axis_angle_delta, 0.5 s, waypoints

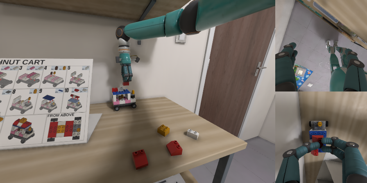R 575 -392 153, -1 -3 -100, -92 38 0, 3, tips 0 -12 130, 12 9 131, -12 8 131. L 366 292 221, 1 1 -100, 0 -100 -1, 126, tips 0 75 145, 12 -74 147, -12 -74 147. Base. Head -46 15. Camera 170 -67 238, 67 -69 -27, -72 -70 0

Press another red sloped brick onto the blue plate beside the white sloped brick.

right position: 1.4 -1.4 -2.1; rotation: -0.68 -0.54 0.50 0.6; gripper: 0.0; thumb: 0.0 0.4 -0.3; index: 0.0 -0.3 -0.2; middle: 0.0 -0.4 -0.1
left position: 0.0 0.0 0.0; rotation: -0.61 0.78 -0.14 0.6
base: 0.0 0.0 0.0
head: 0.1 0.0
